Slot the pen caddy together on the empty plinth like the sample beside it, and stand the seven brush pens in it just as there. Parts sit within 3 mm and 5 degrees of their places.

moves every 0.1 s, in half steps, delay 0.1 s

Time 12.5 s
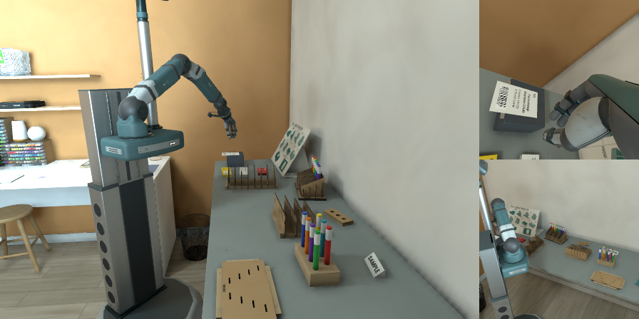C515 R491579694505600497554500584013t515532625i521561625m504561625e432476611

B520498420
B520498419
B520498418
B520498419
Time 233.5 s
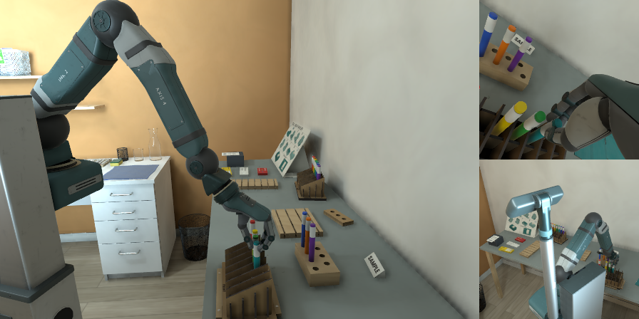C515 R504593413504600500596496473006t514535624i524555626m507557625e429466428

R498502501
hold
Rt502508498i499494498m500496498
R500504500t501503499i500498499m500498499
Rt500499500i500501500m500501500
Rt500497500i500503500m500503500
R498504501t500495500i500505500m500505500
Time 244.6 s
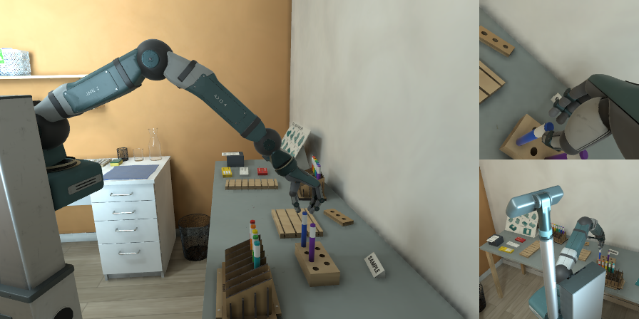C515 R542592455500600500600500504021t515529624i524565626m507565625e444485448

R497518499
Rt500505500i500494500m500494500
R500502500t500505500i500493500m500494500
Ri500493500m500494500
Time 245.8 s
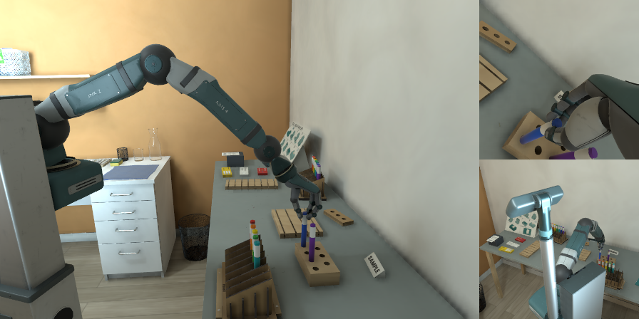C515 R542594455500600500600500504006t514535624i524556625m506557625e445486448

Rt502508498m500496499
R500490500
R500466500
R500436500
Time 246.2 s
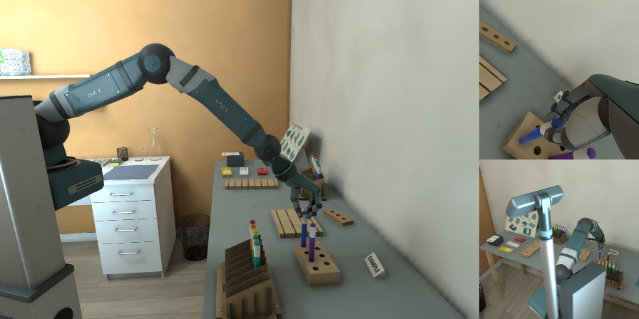C515 R542591455500600500600500504006t514535624i525556625m506558626e444484447

R498406501t503509498m500495498
R498382501t503510497
R498374501i498495499
R497372499i498494498
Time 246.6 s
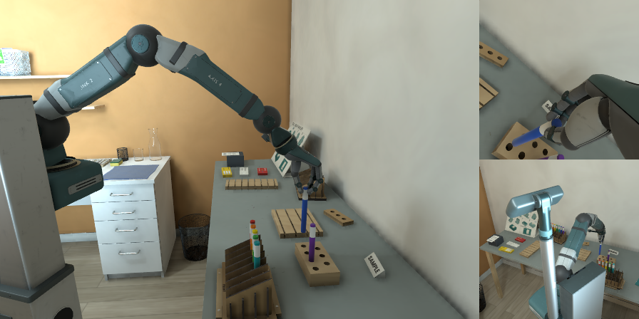C515 R542567455500600500600500504006t515535624i525557626m507557626e436472447

R495374489500502500500t502511496m499495497
R486384469500504500500
R465416435500510500500
R448450407500516500500m500495498
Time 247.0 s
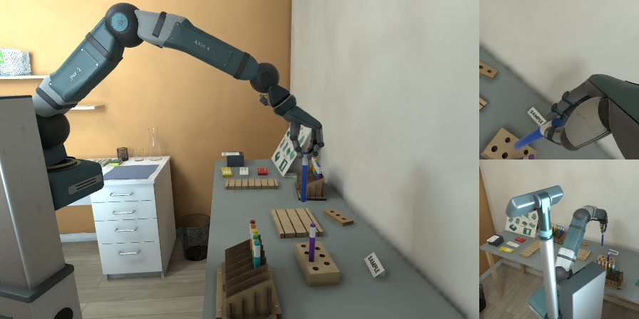C515 R538544448501600500600499500006t515535624i524556626m506557625e426460444

R436478394500518500500
R429496392500520500500
R423502394499520498500
R418504396499520498500
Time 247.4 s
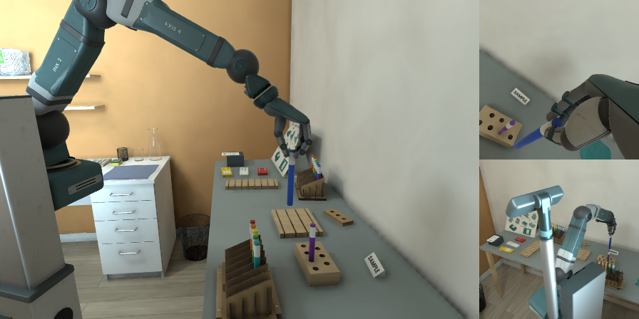C515 R523541426502600500599498485006t515535624i524556626m506557625e414451438

R412510399500522500500
R416530413500520500500
R439568437498514501500
R463592461498508501500
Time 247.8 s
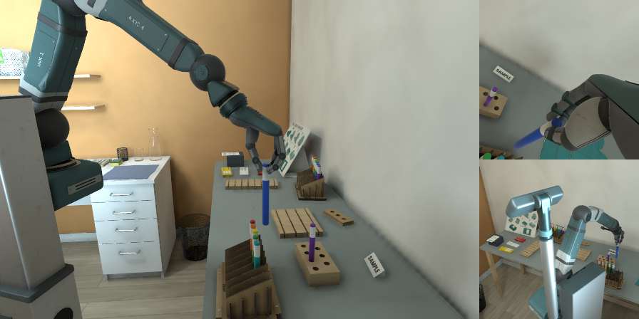C515 R506548408503600500596497471006t515535624i524556626m506557625e406448434

R483584480
R495558491
R497526497
hold
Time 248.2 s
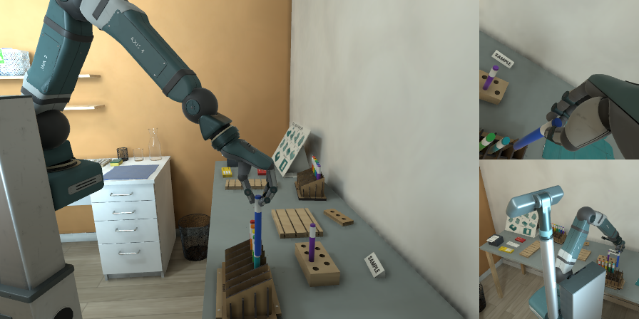C515 R504561406503600499595497470006t515535624i524556626m506557625e411451431

R500500500
hold
hold
R500524500501504497500
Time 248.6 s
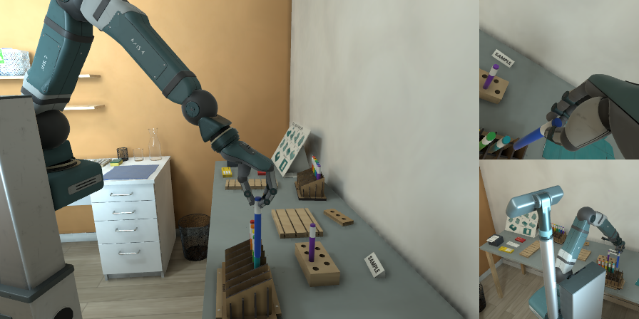C515 R504561406503600499595497470006t515535624i524556626m506557625e411451431

R498552501503506495500
R500574500
R500582500
R500586500
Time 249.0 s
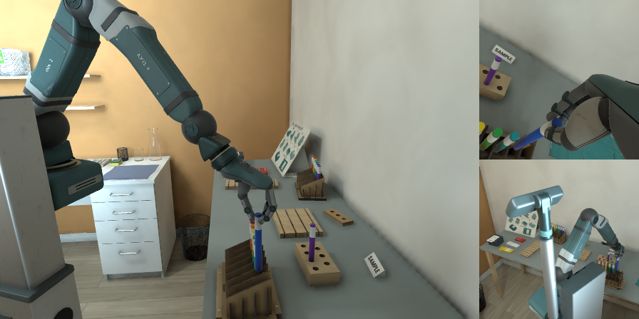C515 R504576406505600500595496468006t515535624i524556626m506557625e419457428

R500582500
R500568500
R500548500
R498528501
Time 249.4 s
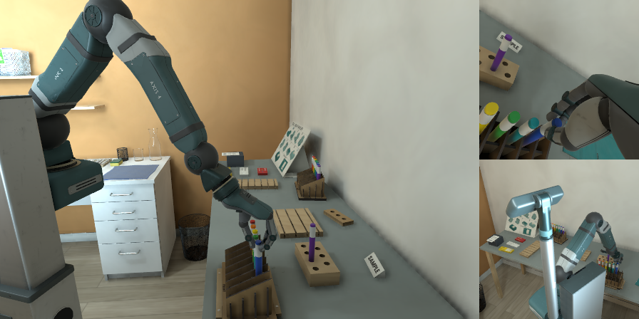C515 R504591406505600500595495468006t515535624i524556626m506557625e428465426

R498512501
R500508500
R500508500t502511497i498493497
hold
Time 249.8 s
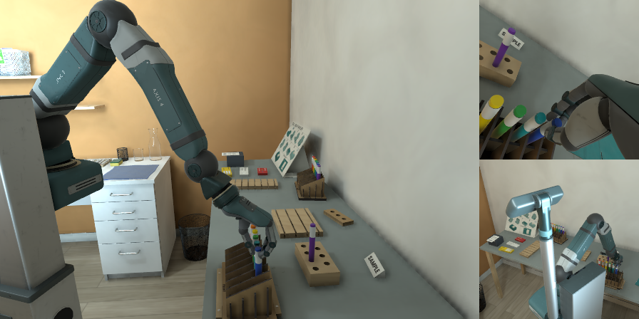C515 R504593406505600500595495468006t515535624i524556625m506557625e429467425

hold
R500504500t502508497i499495498m500496498
R500506500t501503499i500498499m500499499
Rt500499500i500501500m500501500
Rt500497500i500503500m500503500
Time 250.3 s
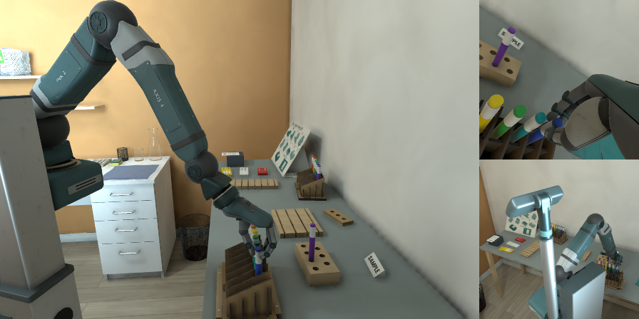C515 R504593406505600500595495468007t515535624i524557625m506558625e429467425

Rt500495500i500505500m500505500
hold
Rt500498500i500504500m500503500
Rm500502500
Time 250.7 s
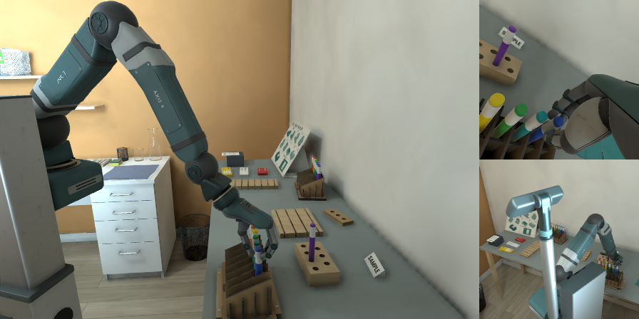C515 R504594406505600500595495468016t515530624i524561625m506562625e430467425

R500486500t500498500i500503500m500503500
R500460500
R513436509500498500500
R538422522501494502500
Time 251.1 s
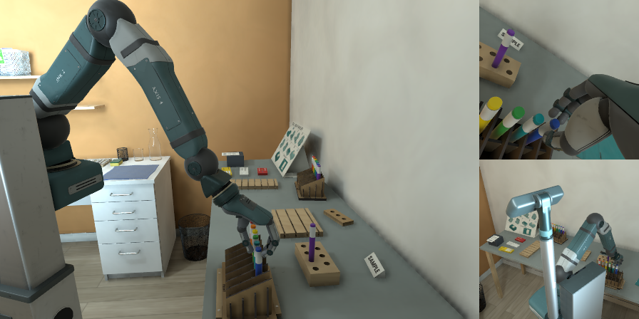C515 R504588406505600500595495468021t514529624i524565625m506565625e426463427

R566438538501488504500
R589470556499484504500
R599494570499482503500
R599500576501482502500
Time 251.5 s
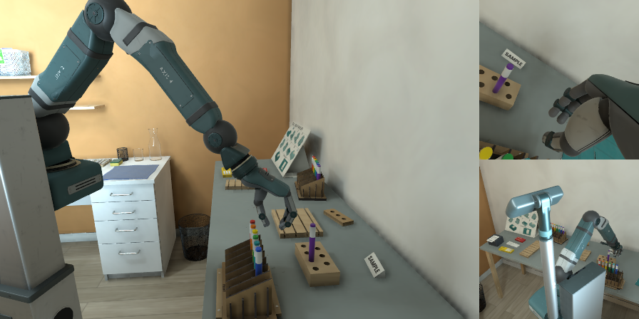C515 R520578415502600500597498477021t514528624i524565625m506566625e429465432

R594502582501482502500
R587506584499482503500
R570520570498486501500
R541540544500492500500
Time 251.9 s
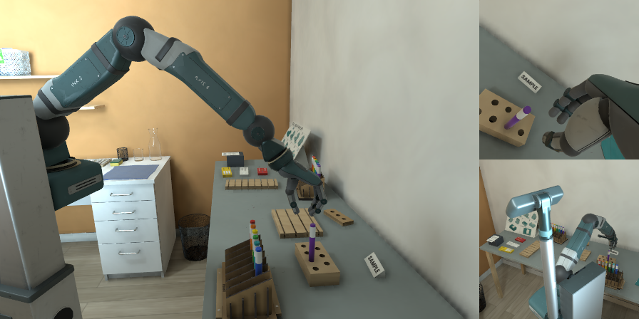C515 R540579432500600500600500491021t514528624i524565625m506566625e440477438

R517540522
R507520508
hold
hold
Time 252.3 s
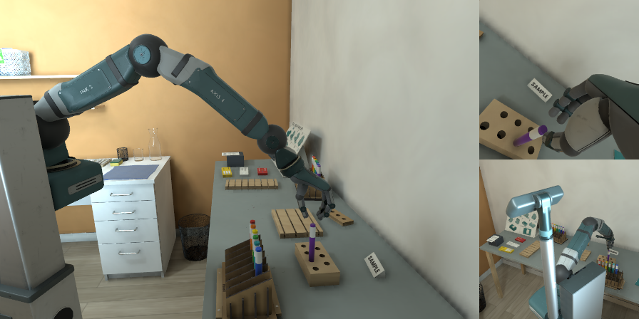C515 R544585436500600500600500493021t514528624i524565625m506566625e443482439

hold
R498520501
R498540501499498498500
R500544500
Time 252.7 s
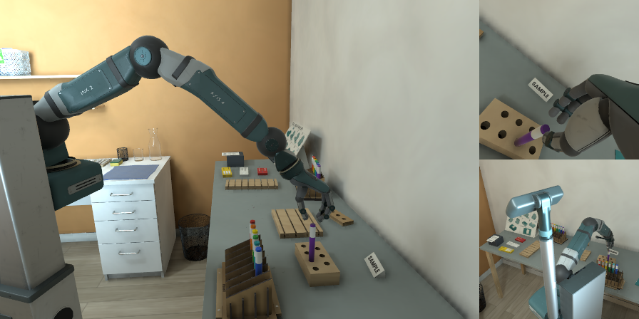C515 R543589436500600500600500493021t514528624i524565625m506566625e444484439

R500534500500500500500t501504500i500496500m500496500
R500520500
R500508500i500495500m500496500
Rt500503500i499495500m500496500
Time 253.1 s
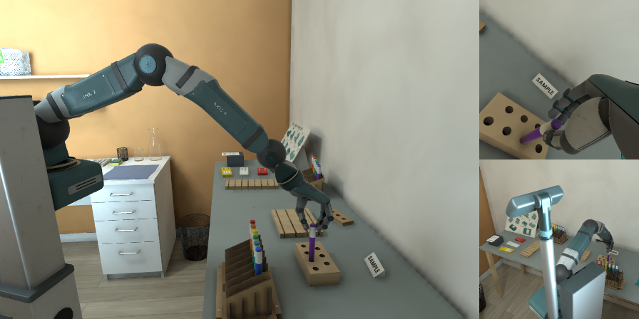C515 R544594436500600500600500493014t515532624i524561625m506562625e445487439

Ri500495500m500496500
Rt500503500i500495500m500496500
Rt500498500i500495500m500495500
Rt500501500i499499500m500499500
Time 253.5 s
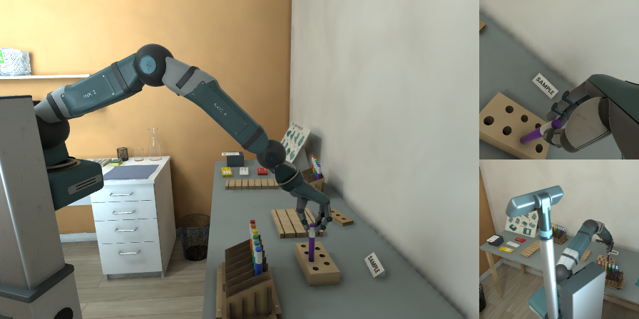C515 R543594436500600500600500493009t515532624i524556626m506558625e445487439

Rt501506499i499498499m500499499
Rt501512497i499498498m500498498
Rt501512496i499496498m500496498
Rt501512497i499494498m500494498
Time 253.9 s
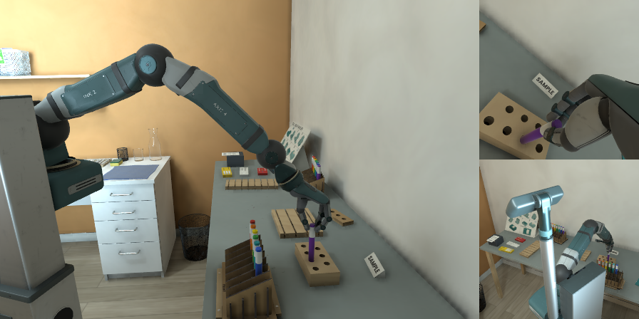C515 R543594436500600500600500493007t515535624i524556625m506558625e445487439

Rt501510497
R500494500
R500470500
R498442501
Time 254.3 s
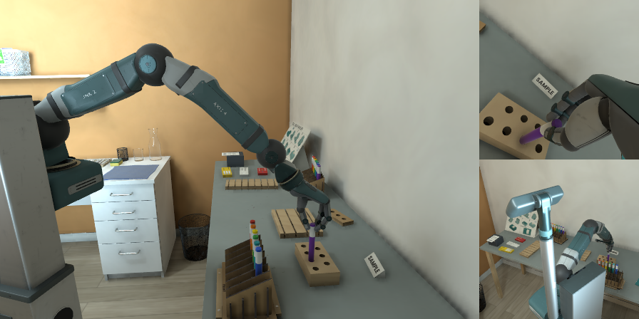C515 R544592436500600500600500493006t515535624i524556625m507557625e444485439

R498408501
R500386500
R500376500
R497376497
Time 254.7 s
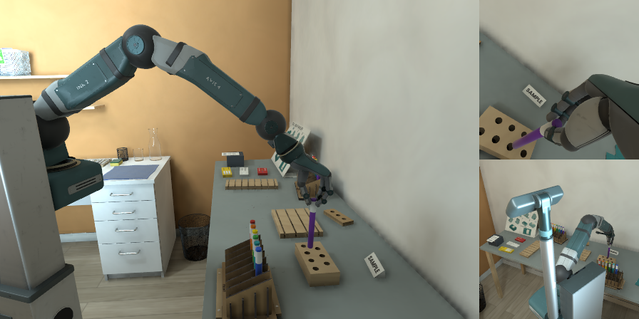C515 R543569436500600500600500493006t515535624i524556625m507557625e437473440

R489378485500502500500
R473390467500506500500
R450424440500512500500
R430460417500516500500
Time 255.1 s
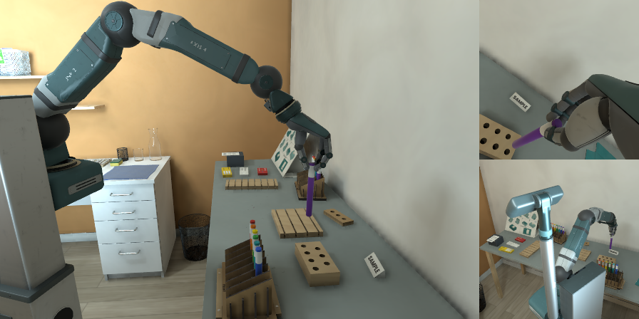C515 R537546429501600500599499488006t515535624i524556625m507557625e426461438

R419486408500518500500
R413498408500518500500
R408502411499518498500
R405512416499518498500
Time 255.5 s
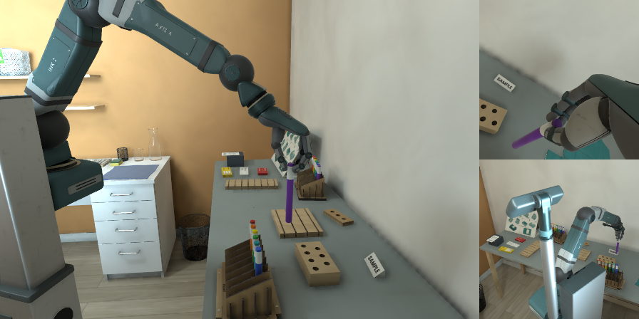C515 R519545410502600500597498475006t515535624i524556625m507557625e413452433

R416544432500516500500
R437572451500512500500
R466576471
R488560487499502503500
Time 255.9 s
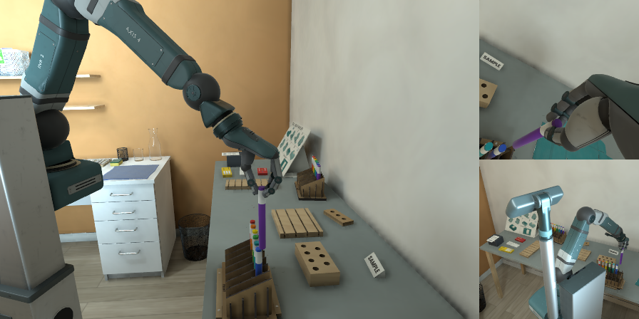C515 R505557399503600499594497466006t515535624i524556625m507557625e410450430

R496534495
R499510496500500500500
hold
hold
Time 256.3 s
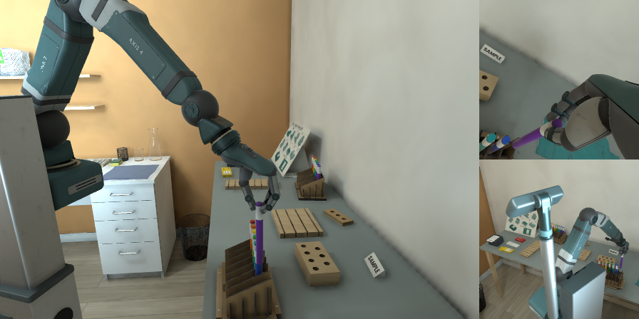C515 R505561399503600499594497466006t515535624i524556625m507557625e412452429

hold
R501526502498498501500
R501554502497498499500
R501572502497498499500
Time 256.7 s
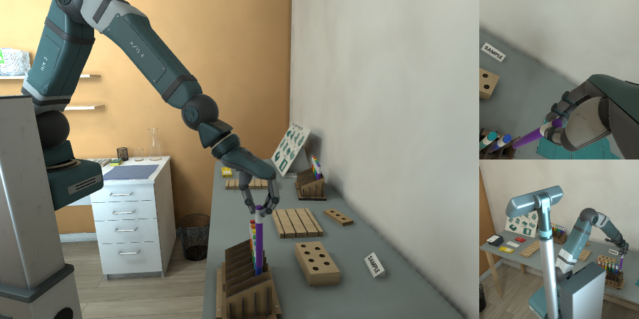C515 R505567399503600498594497467006t515535624i524556625m507557625e415454428

R500580500
R500584500
R500584500
R500568500
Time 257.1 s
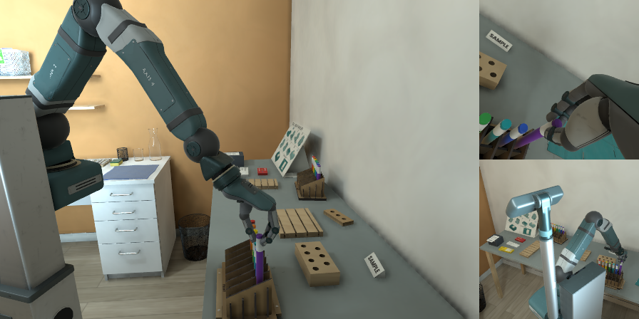C515 R505585399503600498594497467006t515535624i524556625m507557625e425463424

R500548500
R498526501
R498512501
R498508501
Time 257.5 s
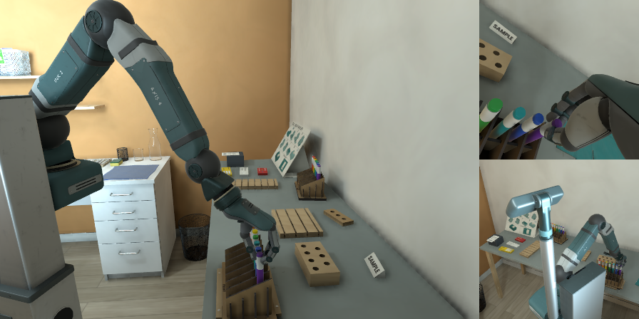C515 R505592399503600498594496467006t515535624i524556625m507557625e429467423

R500508500t502510497m499494497
hold
hold
R500504500t502508498i499496499m500496498
R500506500t501503499i500499499m500499499
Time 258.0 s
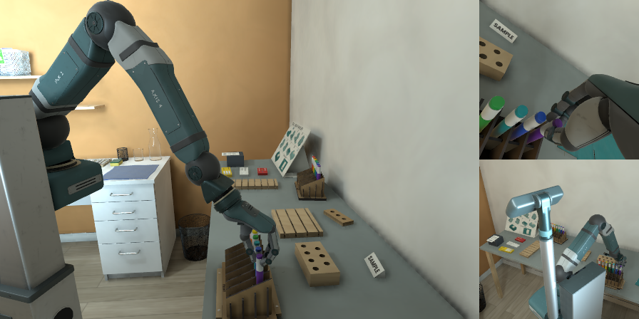C515 R505593399503600498594496467006t515535624i524556625m506557625e429468422

Rt500499500i500501500m500501500
Rt500497500i500503500m500503500
Rt500495500i500505500m500505500
hold
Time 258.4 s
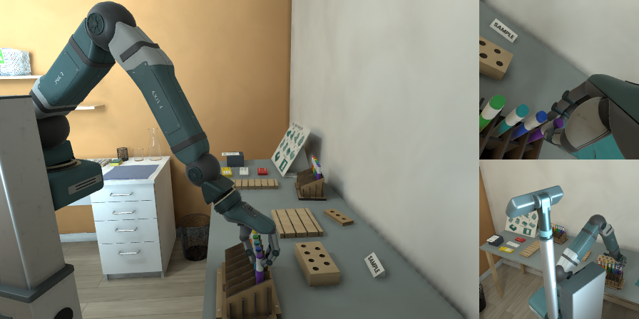C515 R505594399503600498594496467012t515532624i524558625m506560625e429468422

R500496500t500498500i500505500
R500472500m500502500
R496442501t500497500i500506500m500504500
R476422510t500485500i500516500m500516500
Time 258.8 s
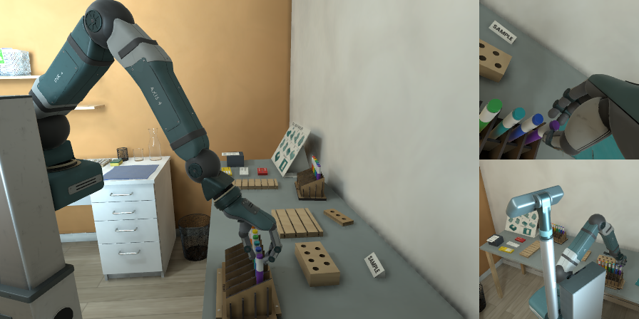C515 R504588399503600498594496467019t515529624i524564625m506564625e426464424

R449416518i500515500
R425428527
R410446534t500495500
R420464531
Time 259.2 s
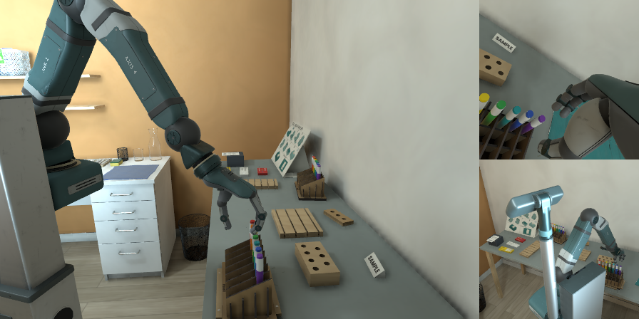C515 R490572404504600497594496467048t515515624i524579625m506579625e409450430

R440476523
R466488513
hold
hold
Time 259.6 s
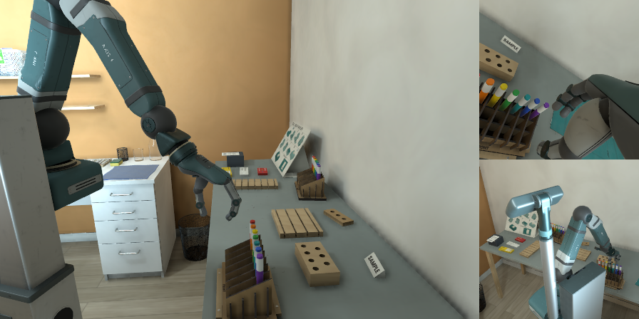C515 R481569407504600497594496467049t515514624i524579625m506579625e402446432

hold
hold
hold
hold
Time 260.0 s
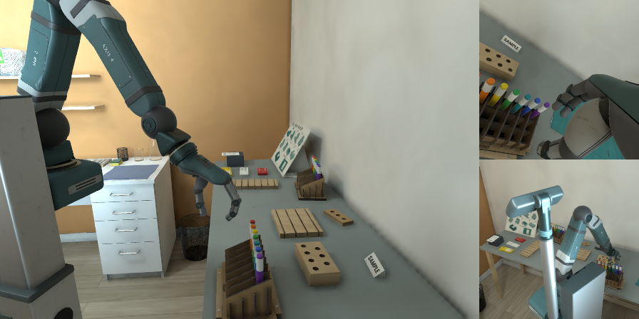C515 R481569407503600498594496467049t515514624i524579625m506579625e402446432

hold
hold
hold
hold
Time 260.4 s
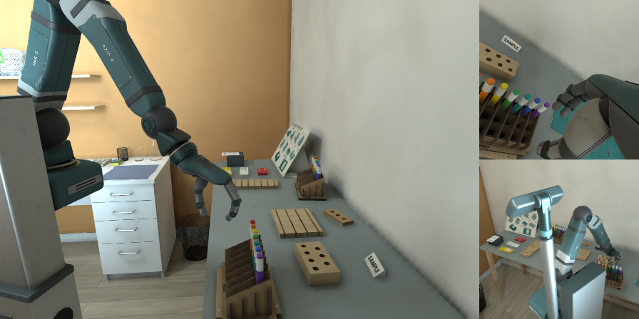C515 R481569407503600498594496467049t515514624i524579625m506579625e402446432

done
